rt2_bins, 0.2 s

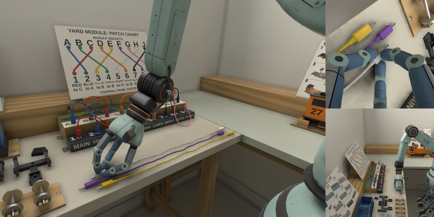R 370 226 18, -1 62 -79, 86 41 31, 9, tips 0 -14 145, 9 5 146, -11 8 146. Base. Camera -39 349 326, 76 -56 -33, -58 -81 4

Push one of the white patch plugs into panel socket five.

0 128 128 140 128 127 129 255 128 129 127 128 128 128 129 127 127 128 128 128
